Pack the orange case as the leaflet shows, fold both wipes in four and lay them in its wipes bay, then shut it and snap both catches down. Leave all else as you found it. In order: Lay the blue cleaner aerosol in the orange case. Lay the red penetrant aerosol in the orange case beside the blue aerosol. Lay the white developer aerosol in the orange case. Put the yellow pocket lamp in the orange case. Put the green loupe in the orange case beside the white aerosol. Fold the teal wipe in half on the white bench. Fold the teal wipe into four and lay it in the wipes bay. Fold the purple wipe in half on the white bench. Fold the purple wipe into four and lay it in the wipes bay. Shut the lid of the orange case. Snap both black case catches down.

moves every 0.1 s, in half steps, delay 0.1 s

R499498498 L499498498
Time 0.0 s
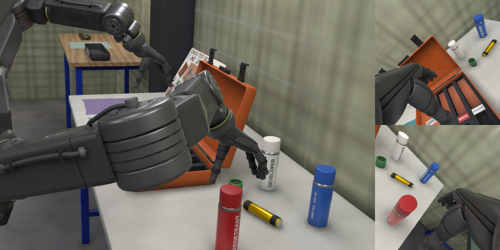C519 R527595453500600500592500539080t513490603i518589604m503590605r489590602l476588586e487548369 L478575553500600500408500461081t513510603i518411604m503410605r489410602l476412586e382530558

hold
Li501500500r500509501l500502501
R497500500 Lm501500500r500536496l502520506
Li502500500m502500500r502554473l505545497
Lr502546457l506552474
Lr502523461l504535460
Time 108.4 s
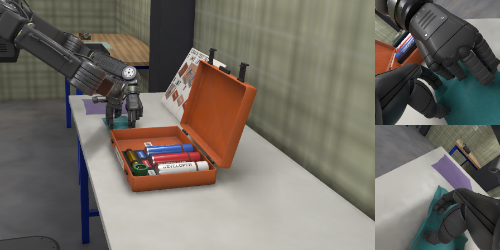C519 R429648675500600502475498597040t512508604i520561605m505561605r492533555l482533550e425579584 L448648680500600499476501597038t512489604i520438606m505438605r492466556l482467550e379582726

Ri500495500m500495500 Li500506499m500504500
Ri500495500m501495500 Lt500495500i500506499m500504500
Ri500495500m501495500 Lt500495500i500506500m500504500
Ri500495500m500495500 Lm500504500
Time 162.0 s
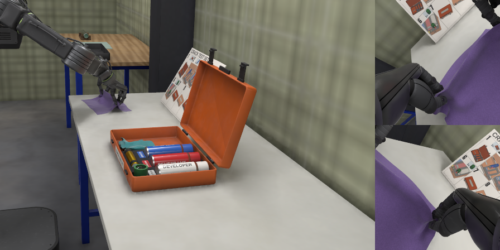C519 R429642732502600501583498556000t512527604i519536603m505538605r491536547l482535542e405577645 L408642772502600500404502471000t514474603i519465603m505466603r492464547l482465543e326586812

R499450498500504500500 L512450506502504499500
R511426502500506500500 L526426513500506500500
R526418506500506500500 L541418517500506500500
R542416512500506500500e524456513 L557416521500508500500
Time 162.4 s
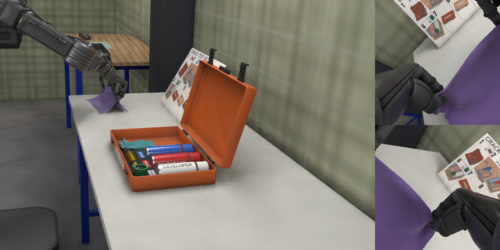C519 R430634732502600501584498554000t512527604i519536603m505538605r491536547l482535542e406574644 L410633773502600501404502473000t514474603i519465603m505466603r492464547l482465543e328582814

R555418515500508500500e524454520 L568420523500508500500
R559424518500508500500e522456524 L569424522500508500500
R556430517e517462525 L567430522500506500500
R546440514500506500500e513468522 L556440517
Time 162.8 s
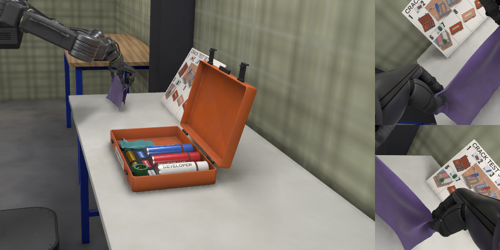C519 R439620735502600501586498551000t512527604i519536603m505538605r491536547l482535542e410567646 L422620777502600501403502477000t514474603i519465603m505466603r492464547l482465543e334577815

R537450511e511474519 L544450513500504500500
R522468507 L527468508
hold
L503494500500500497500
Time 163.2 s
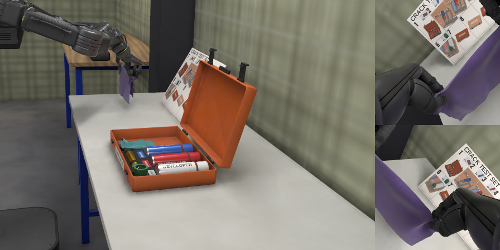C519 R445613737501600501587498549000t512527604i519536603m505538605r491536547l482535542e412562649 L429613780501600500402501479000t514474603i519465603m505466603r492464547l482465543e340573815

L499496498
hold
hold
hold
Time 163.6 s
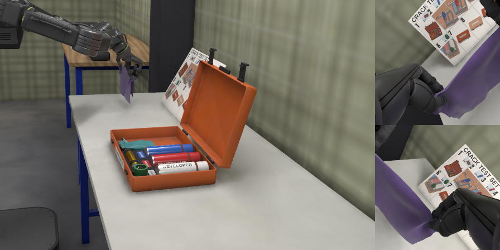C519 R445613737502600501587498549000t512527604i519536603m505538605r491536547l482535542e412562649 L429613780502600501402502479000t514474603i519465603m505466603r492464547l482465543e340573815

hold
hold
hold
hold
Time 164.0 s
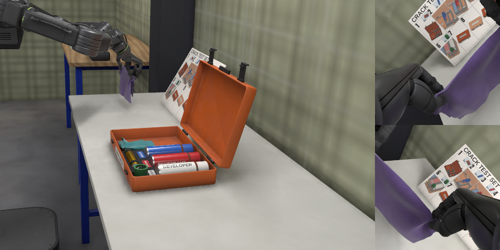C519 R445613737502600501587498549000t512527604i519536603m505538605r491536547l482535542e412562649 L429613780502600501402502479000t514474603i519465603m505466603r492464547l482465543e340573815

hold
hold
hold
hold
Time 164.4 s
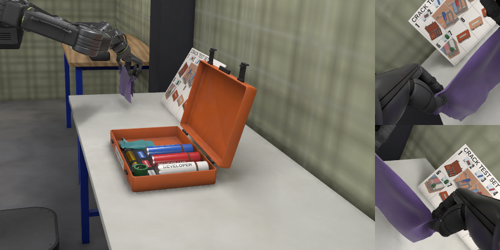C519 R445613737502600501587498549000t512527604i519536603m505538605r491536547l482535542e412562649 L429613780502600501402502479000t514474603i519465603m505466603r492464547l482465543e340573815

hold
hold
R489520495504500492500 L489522495501500494500
R479542491507500485500 L478544493502500486500
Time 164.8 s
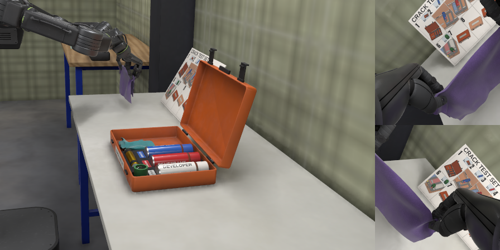C519 R445613737503600501587497549000t512527604i519536603m505538605r491536547l482535542e412562649 L429613780503600501402503479000t514474603i519465603m505466603r492464547l482465543e340573815

R465560485511500480500 L464560486504500478500
R453564482513500476500 L453562482506500474500
R443562479516500474500 L443562479507500471500
R437560476515500472500e466558465 L437560476507502468500e431538499
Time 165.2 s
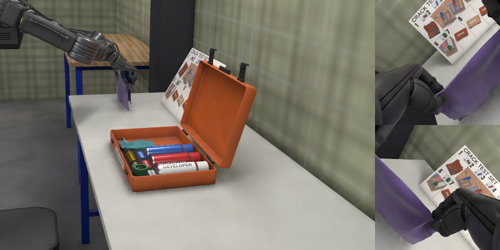C519 R440622735513599507586485548000t512527604i519536603m505538605r491536547l482535542e409569646 L424622778515599503403515479000t514474603i519465603m505466603r492464547l482465543e334578815

R433558474517500471500t504525490e463558468 L431558475506502467500e427538497
R430558473517500471500e459558470 L430558473506500467500e428538492
R431558475517500471500 L430558473507500468500e428542484
R431558475517500471500 L430558473507500468500
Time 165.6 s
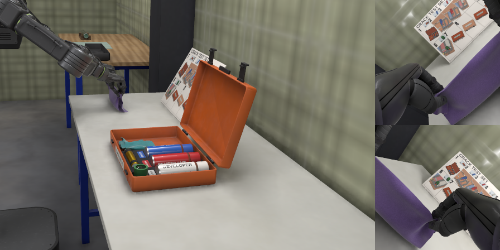C519 R428633730531593517582464545000t512527604i519536604m505538606r491536547l482535542e401581638 L412633774535593508409536481000t514474603i519464603m505466603r492464547l482465543e318586814

R431558475517500471500 L431558475507500468500
R433556474517500471500 L434556475507500468500
R440550476513500474500 L440552476507500471500t501480493
R449544480511500478500e445550487 L449544480504500475500
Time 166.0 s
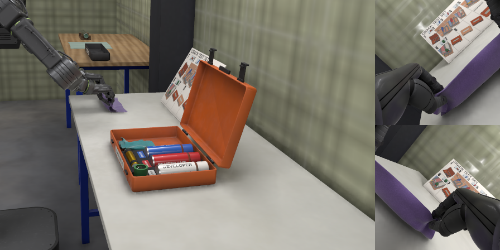C519 R419641727544586524576450542000t512527604i519536604m505538606r491536547l482535542e394589636 L403641770549586511415550482000t514474603i519464603m505466603r492464547l482465543e309591811

R466528487e457536491 L466528487
R483514493504500492500e474520494
R493504497 L493504497500500497500
hold
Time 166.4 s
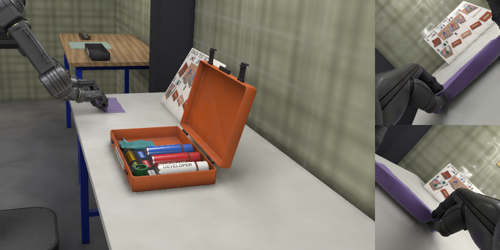C519 R414646725551581528571442540000t512527604i519536603m505538606r491536547l482535542e387595634 L398646768557582512420558483000t514474604i519464603m505466603r492464547l482465543e303595807

hold
hold
Rt503522492i498495497m499492494l500500501 Lt501483494i498504498m499503497l500500501
R499498498t502506497i502510502m501508499r500498502l501498502 L499496498t500497498i501490502m501487502r500501503l501501503
R499496498t501487500i502527503m501526501r500497505l501497504 Lt499513501i502474503m501470504r500502507l501502506
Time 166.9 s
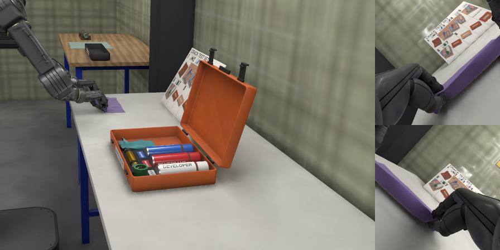C519 R414646725551581528571442539000t512528604i520537604m505539606r491536547l482535543e386595634 L398646768557581512420558483000t514473604i520463604m505465603r491464547l482465543e303595807

R496494498t501479501i500531502m500528501r500498508l501498506 L497494500t498519501i501469502m500467503r500502505l500501504
R495490496t500477501i499523500m499522500l500499505 L494492499t498520502i500477501m499478501
R491484494i498513499m499513499r500501503e493502490 L490486497i498486499m499487499r500500502l500500501
R483470490t500490500m500506499r500500501 L482472495t500510500
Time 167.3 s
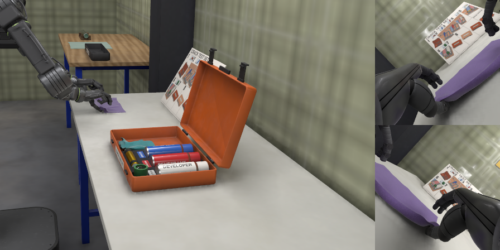C519 R414645725551581528571442539040t513514604i521567606m505567606r492534555l482533549e387595633 L398645768557581512420558483039t513486604i521434606m505434606r492466553l482466548e303595807

R476454487501498502500t499493500r500500501l500500501 L478456493500502500500t500509499l500500501
R477450484501488504500t500499500 L490446497500512500500t500503500r500500502l500500501
R480458482500476507500 L510448498498522501500t500499500l500500501e509460538
R487474482501464509500t500502500 L533460501498534504500
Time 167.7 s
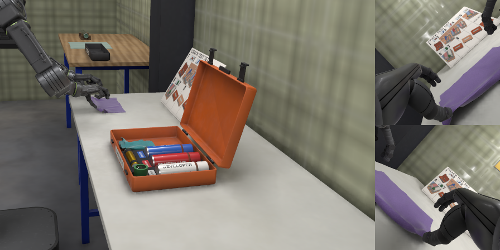C519 R410637722548582531570443543051t513507604i520570606m505571605r492534556l482533550e387592627 L396637767557582509419558487052t512494604i520430605m505429606r492466555l482467549e302590812

R490488482502458510500 L548472503498540504500
R491496484504454512500 L556482503498544504500
R491500484502452510500 L556486503499546506500
R492500486501450509500e516448460 L554490504500548507500
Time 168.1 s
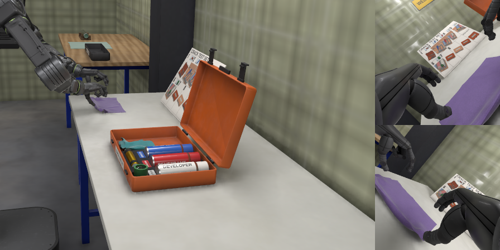C519 R408636721535584541562446557050t513508604i520570606m505571605r492534556l482533550e389586620 L404634767556583496417556504051t512492604i520430605m505429606r492466556l482467549e305585816

R492502489501450509500e514454468 L554490504500548507500
R494504492500450507500e513462476 L553492502502548506500
R495504493499450506500 L550492502505548507500
R498502497497450502500 L546492499507548507500
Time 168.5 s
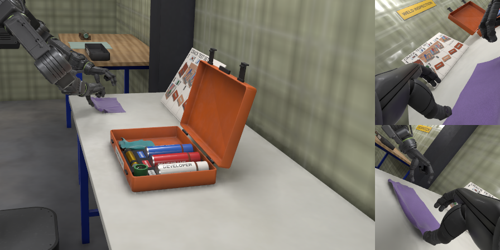C519 R407636719519585549545448572050t513508604i520570606m505571605r492534556l482533550e391579614 L412633767549585482419552527051t512492604i520430605m505429606r492466556l482467549e314579820

R496500501496452501500 L544492501507546507500
R499498506492452499500 L542492500510546508500
R499498508490452497500 L539492500511546509500
R501494516487452495500 L535490498514546510500
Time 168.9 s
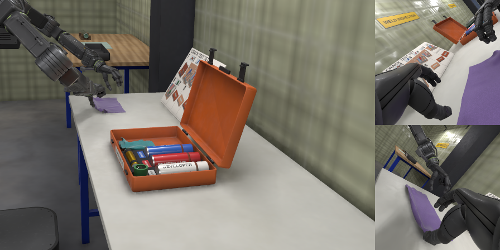C519 R406637720505587550523451584050t513508604i520570606m505571605r492534556l482533550e392576613 L420632767540588474428547551050t512492604i520430605m505429606r492466556l482467549e326572821

R501490522484454494500 L531490495517544510500
R502486530481456494500 L527492493520542511500
R504484537477458492500e565444569 L522492490521540512500
R504482544471462491500 L515490487524538513500e573458471
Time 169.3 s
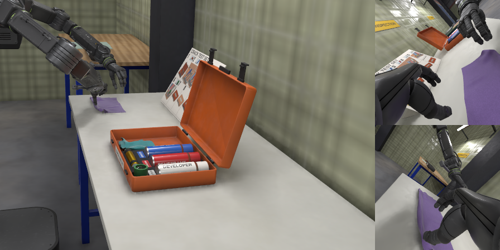C519 R406635724496591542498458591050t513508604i520570606m505571605r492534556l482533550e399571619 L425631766528593474441538572050t512492604i520430605m505429606r492466556l482467549e340563819

R506480550469464490500 L510490483525538514500e566456469
R507478559465470488500 L505490479529534517500e566452466
R506476564463474489500 L499490474528530519500
R504476568463478489500 L494490467528524519500
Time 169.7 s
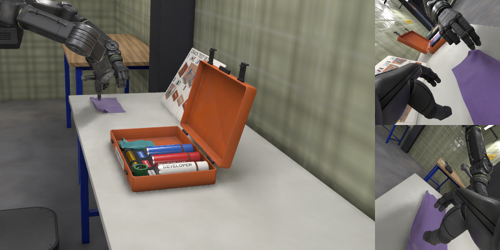C519 R407632734495598521475478594050t513508604i520570606m505571605r492534556l482533550e413554641 L427630763513598485457519588050t512492604i520430605m505429606r492466556l482467549e354553813

R502478569466484490500 L492492461525518519500
R495484567474488491500 L495494455520512515500
R491488557481492494500 L500496451515508511500
R490492539 L501498463
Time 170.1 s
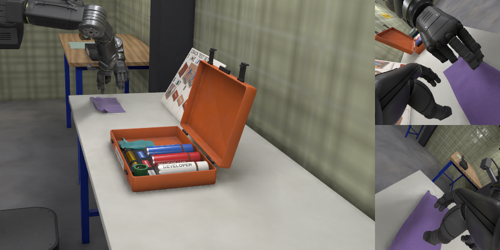C519 R408630743498600505467494594050t513508604i520570606m505571605r492534556l482533550e415545657 L426629757503600495464505593050t512492604i520430605m505429606r492466556l482467549e361547809

R494494519496498498500
R496498505 L499498491501500502500
hold
hold
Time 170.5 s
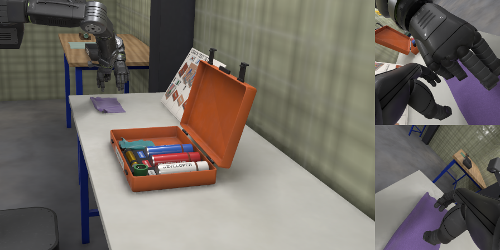C519 R407629747499600502466498594050t513508604i520570606m505571605r492534556l482533550e415543665 L426629754501600498465502594050t512492604i520430605m505429606r492466556l482467549e364545805

hold
R493520497 L493520497
R487542495 L488542496
R481564494 L484562494
R481570494 L481570494
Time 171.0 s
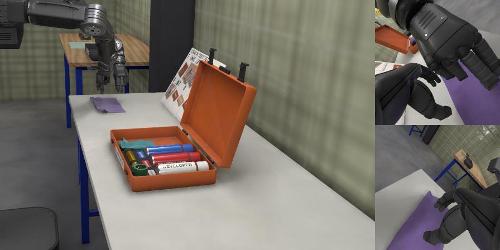C519 R406634747499600502465498594050t513508604i520570606m505571605r492534556l482533550e414545665 L425634754501600498465502594050t512492604i520430605m505429606r492466556l482467549e364547804

R484566494 L483566493
R487558495 L487558495
R490548497 L492548496
R493540497 L494540499
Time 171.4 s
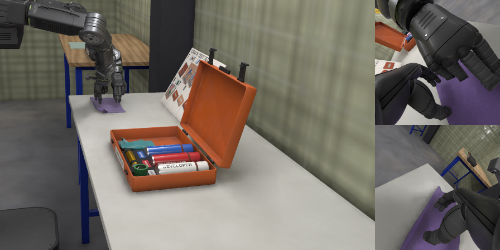C519 R403646746499600502466498594050t513508604i520570606m505571605r492534556l482533550e413555667 L423646753501600498465502594050t512492604i520430605m505429606r492466556l482467549e364557802

R496526498 L496526498
hold
L497506500
hold
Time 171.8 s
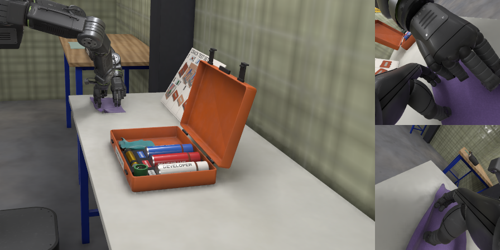C519 R403648746499600502466498594051t512507604i520570606m505571605r492534556l482533550e412557668 L422648753501600498465502594051t511493604i520430605m505429605r492466556l482467549e364559801

hold
Rt500506501i500496500m500495500 Lt501494501i500505500m500505500l500501501
hold
Rt500506500i500496500m500495500 Lt501494500
Rt500505500i500495500m500495500 Lt501495500i500505500m500505500
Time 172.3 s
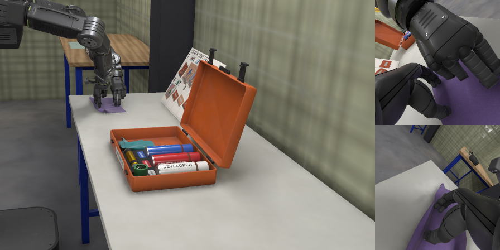C519 R403648746500600502466498594046t512509605i520567606m505567605r492534556l482533550e412557668 L422648753501600499465502594046t512492605i520434605m505433605r492466556l482468550e364559801

Ri500495500m500495500 Lt501496500i500505500m500505500
Rt500505500i500495500m500495500 Lt501495500i500505500m500505500
Ri500494500m500495500 Li500505500m500505500
Ri500494500m500495500 Li500505500m500505500
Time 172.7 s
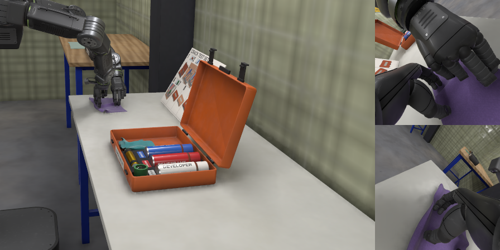C519 R403648746500600502466498594040t512509604i520562606m505562605r492534556l482533550e412557668 L422648753501600499465501594040t512491604i520439605m505438605r492466556l482468550e364559801

Rt500505500i500494500m500495500 Lt501495500i500505500m500505500
R499506498t500506500i500494500m500495500 Lt501494500i500505500m500505500
Ri500494500m500495500 Li500505500m500505500
Rt500506500i500493500m500495500 Lt500494500i500505500m500505500
